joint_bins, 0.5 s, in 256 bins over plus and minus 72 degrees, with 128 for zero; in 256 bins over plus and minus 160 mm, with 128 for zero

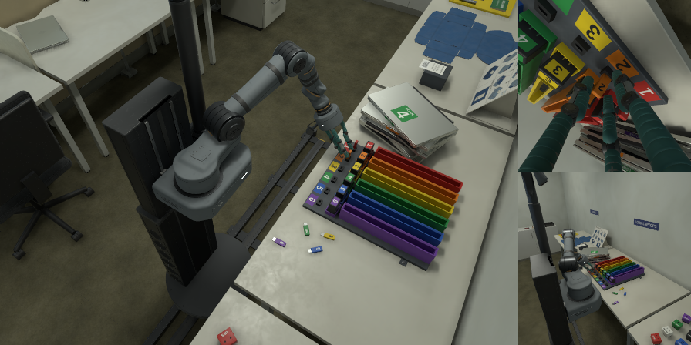R joints -93 21 60 94 -83 43 34, 357 539 58, 60 0 -80, -80 0 -60, 34. Torso joints 796. Base. Camera 591 -477 1192, -33 51 -79, 84 54 0

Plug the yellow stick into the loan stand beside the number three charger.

128 126 116 133 137 132 117 68 128 128 128 128
